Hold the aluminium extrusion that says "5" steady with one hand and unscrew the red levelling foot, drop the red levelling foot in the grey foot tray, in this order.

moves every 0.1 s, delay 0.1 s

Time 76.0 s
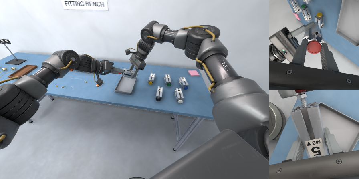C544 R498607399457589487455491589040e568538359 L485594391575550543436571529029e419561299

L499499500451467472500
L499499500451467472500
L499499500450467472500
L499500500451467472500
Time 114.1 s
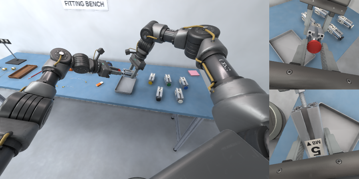C544 R498607399457589487455491589040e568538359 L484593390575550544557485419029e428568300

L498498499451468472500
L498499499457471475500
L498499499465476479500
L499499499478485487500
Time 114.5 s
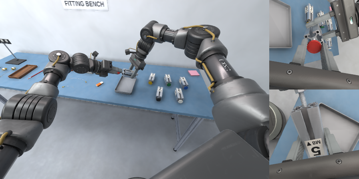C544 R498607399457589487454491588040e568538359 L484593390575550543564427475029e430570301

hold
hold
hold
L499499500513509507511
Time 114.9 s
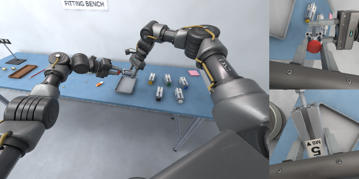C544 R498607399457589487454491588040e568538359 L484593390575550543559420491029e430570301

L499499500527518515500
L499499500540526523500
L501499500546530527500
L501500500549532528500
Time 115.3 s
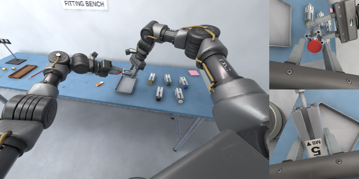C544 R498607399457589487455491589040e569538359 L484593390575550544566445449040e428569301

L501500500550533528500
L500500500549533528500
L500499500550533529500
L500499500550533528500
